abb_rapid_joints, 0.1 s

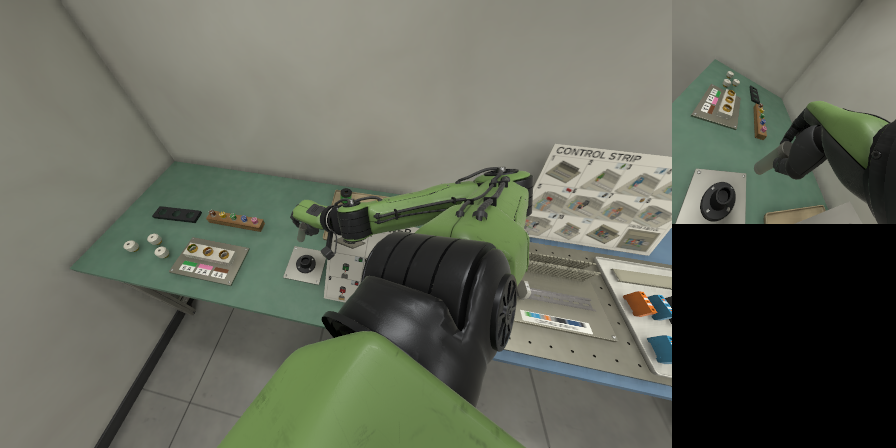R joints -34 69 139 -49 66, 397 -293 222, 32 -4 -95, 95 5 32, 9, tips 15 31 124, 16 64 124, 6 45 63, -10 43 56. Torso joints 767. Base. Head -52 54. Camera 95 -59 753, 36 -46 -81, -79 -61 0
MoveAbsJ [-34.4,69.4,139.3,-49.5,65.9], vmax, fine, tool0;
g_MoveTo 9.0;
Set_thumb [15.2,30.6,123.5];
Set_index [16.0,64.4,124.4];
Set_middle [6.3,44.6,62.9];
Set_ring [-10.0,42.9,55.5];
Set_torso [767.0];
Set_base [0.0,0.0,0.0];
Set_head [-52.1,54.0];

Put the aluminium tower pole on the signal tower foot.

MoveAbsJ [-30.3,50.9,140.7,-57.3,51.5], vmax, fine, tool0;
g_MoveTo 0.0;
Set_thumb [17.1,45.5,119.5];
Set_index [17.8,51.0,120.3];
Set_middle [6.3,45.4,62.1];
Set_head [-51.9,54.0];
